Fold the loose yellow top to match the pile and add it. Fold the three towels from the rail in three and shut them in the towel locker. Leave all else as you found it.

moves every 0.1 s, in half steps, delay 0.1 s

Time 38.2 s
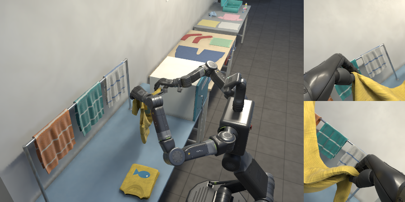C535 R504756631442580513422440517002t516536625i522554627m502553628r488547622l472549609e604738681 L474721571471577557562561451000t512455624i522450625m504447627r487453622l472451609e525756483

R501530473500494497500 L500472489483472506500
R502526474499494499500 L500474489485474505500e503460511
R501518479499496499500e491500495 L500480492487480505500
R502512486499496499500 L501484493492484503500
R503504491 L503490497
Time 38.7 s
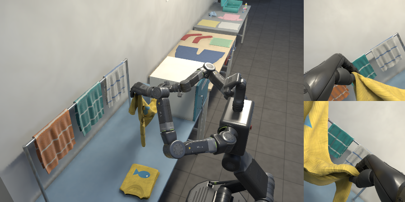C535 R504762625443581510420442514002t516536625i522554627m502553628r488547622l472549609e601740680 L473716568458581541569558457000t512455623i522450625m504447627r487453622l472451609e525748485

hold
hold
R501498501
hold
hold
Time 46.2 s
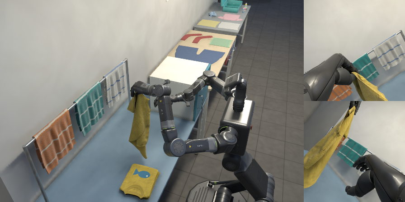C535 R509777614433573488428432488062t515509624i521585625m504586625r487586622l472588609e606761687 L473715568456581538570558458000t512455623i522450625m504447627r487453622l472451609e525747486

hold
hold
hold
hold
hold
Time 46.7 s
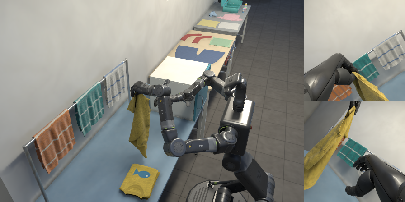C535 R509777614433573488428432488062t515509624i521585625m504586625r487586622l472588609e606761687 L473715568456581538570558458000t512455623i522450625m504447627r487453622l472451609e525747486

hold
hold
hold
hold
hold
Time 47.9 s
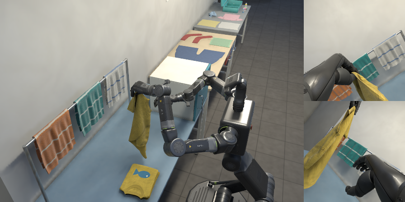C535 R509777614433573488428432488062t515509624i521585625m504586625r487586622l472588609e606761687 L473715568456581538570558458000t512455623i522450626m504447627r487453622l472451609e525747486

R501462499501500501500e503514494 L504462498e487496534
R500450500e504506493 L503450500e489486541
R501448501e505494491 L503448500e491478538
R504454501e503494491 L504452501e493478537
R504466501e503502491 L504464501e493488534
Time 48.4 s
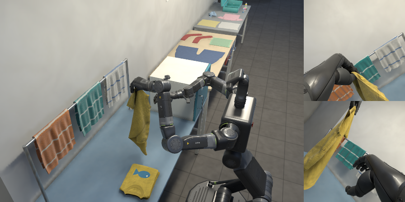C535 R509769613433573488428432488062t515509624i521585625m504586625r487586622l472588609e606761685 L473707567456581538570557458000t512455623i522450626m504447627r487453622l472451609e523744493

R501486501e501514496 L500484503e494504530
Re498514496 Le495508520
hold
L504494498
hold
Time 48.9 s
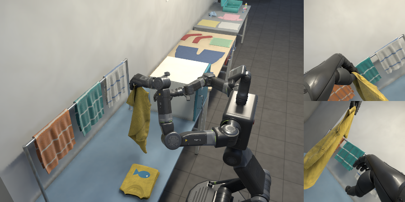C535 R509765614433573489428432488062t515509624i521585625m504586625r487586622l472588609e606763684 L473703568456582538571557458000t512455623i522450626m504447627r487453622l472451609e522744499

hold
L504496501
L504498504 B500501500
L506498511 B500504500
L509498514 B500507500
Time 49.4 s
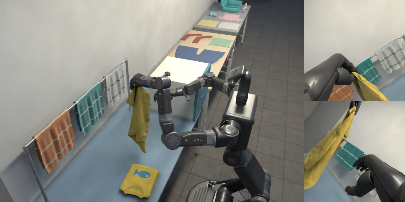C535 R509765613432573489428432488062t515509624i521585625m504586625r487586622l472588609e606763684 L473703568456581538570557458000t512455623i522450626m504447627r487453622l472451609e522744499

L510496515 B500510500
L512496517 B500512501
L515496525 B500514501
L515498528 B500515501
L517498532 B500515500
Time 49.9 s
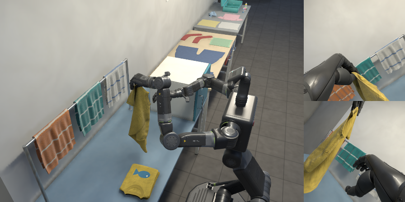C535 R507765608433573488428432488062t515509624i521585625m504586625r487586622l472588609e604763679 L473703567456581538571557458000t512455623i522450626m504447627r487453622l472451609e520743497

L517498532 B500515500
L517496532 B500515500
L516496529 B500514501
L513496524 B500512501
L512498519 B500510500
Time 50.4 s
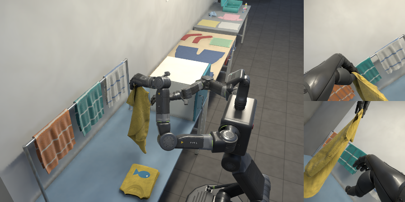C535 R504765601433573488428432488062t515509624i521585625m504586625r487586622l472588609e601763672 L473703568456581538571557458000t512455623i522450626m504447627r487453622l472451609e516742495

L512496519 B500509500
L510496512 B500506500
L507496507
hold
hold
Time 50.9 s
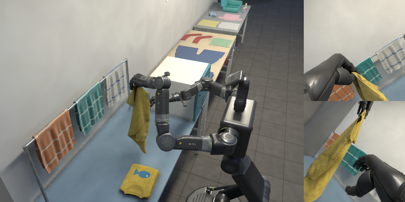C535 R502765597433573488428432488062t515509624i521585625m504586625r487586622l472588609e599763668 L473703567456581538571557459000t512455623i522450626m504447627r487453622l472451609e514741494

hold
hold
hold
hold
hold
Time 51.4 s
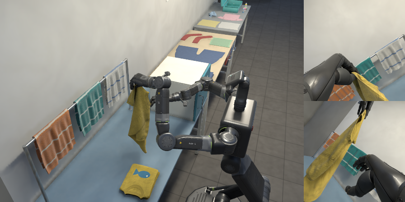C535 R502765598433573488428432488062t515509624i521585625m504586625r487586622l472588609e599763669 L473703568456581538571557458000t512455623i522450626m504447627r487453622l472451609e514741494

hold
hold
hold
hold
hold
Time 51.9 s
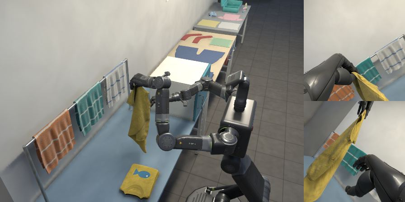C535 R502765598433573488428432488062t515509624i521585625m504586625r487586622l472588609e599763669 L473703568456581538571557459000t512455623i522450626m504447627r487453622l472451609e514741494

hold
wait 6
L500496500 B499501500
L494496503 B496501500
L490496505 B493501500
L489496506 B491501499
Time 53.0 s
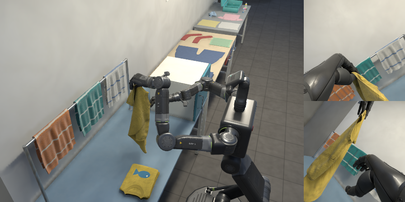C535 R502765597433573488428432488062t515509624i521585625m504586625r487586622l472588609e600763668 L472703568456582538571557458000t512455623i522450626m504447627r487453622l472451609e515741493

L488496510 B489501499
L481498515 B487501499
L475498515 B486502500
L475498515 B485502499
L472498515 B484502499
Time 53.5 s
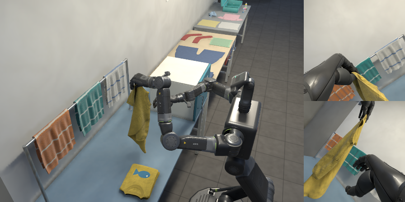C535 R509765594432573488428431488062t515509624i521585625m504586625r487586622l472588609e605763665 L473702568456582538570557458000t512455623i522450626m504447627r487453622l472451609e520741493

L472498515 B484502499
L475494515 B485502499
L475496515 B486502499
L475498515 B487502499
L479498513500498500500 B488502499
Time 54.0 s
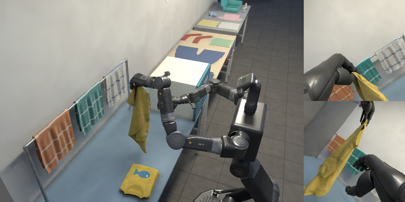C535 R515765590432573489428431488062t515509624i521585625m504586625r487586622l472588609e612763661 L473703568456582538570557458000t512455623i522450626m504447627r487453622l472451609e527739494

L485498508 B490501499
L489498506 B493501500
L495498506 B496500500
L496498504
hold
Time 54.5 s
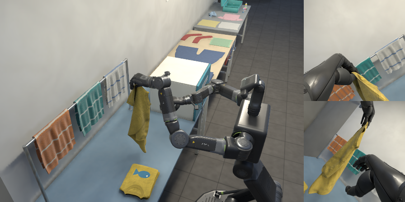C535 R519765588432573489428431488062t515509624i521585625m504586625r487586622l472588609e616763659 L473703568456582538571557458000t512455623i522450626m504447627r487453622l472451609e531738494

hold
hold
hold
hold
hold
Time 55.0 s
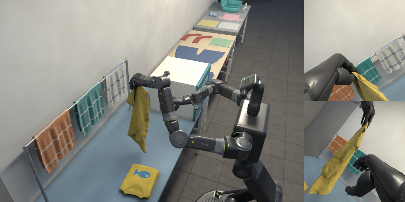C535 R519765589432573489428432488062t515509624i521585625m504586625r487586622l472588609e617763659 L473703568456582538571557458000t512455623i522450626m504447627r487453622l472451609e531738494

hold
hold
hold
hold
hold
hold
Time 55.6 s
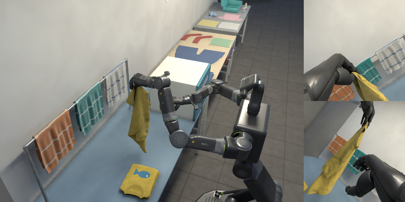C535 R519765589432573489428432488062t515509624i521585625m504586625r487586622l472588609e617763659 L472703569456582538571557458000t512455623i522450626m504447627r487453622l472451609e531738494

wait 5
R500496500496502499500
R496494502489504498500
R492492503481506496500
R489490506476506494500i500499500m500499500r500499500
R486488506471508492500
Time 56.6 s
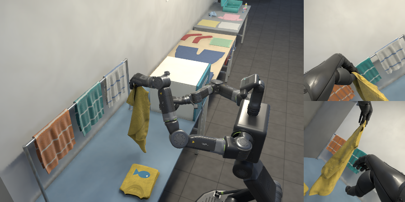C535 R518764589433573486427432494062t515509624i521585625m504586625r487586622l472588609e616764658 L472703569456582538571557458000t512455623i522450626m504447627r487453622l472451609e531738494

R485488505470510491500t500502500l500499500
R483490501467510491500t500501500
R482492499467510491500t500501500r500499500
R482492499467510491500m500499500
R482492499467510491500t500501500m500499500
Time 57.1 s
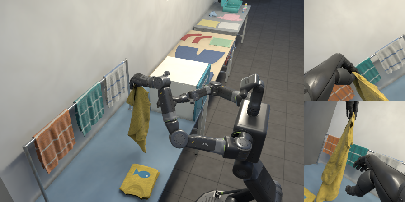C535 R514762589437572472422439516060t515509624i521584625m504585625r487585622l472586609e613766656 L472703569456582538571557458000t512455623i522450626m504447627r487453622l472451609e531738494

R481494496467510491500i500499500
R481496496467510491500i499500500r500499500l500499500
R480496495467510491500i500499500m500499500
R481496494467512491500i501500500m500499500
R480496492467512491500i500499500
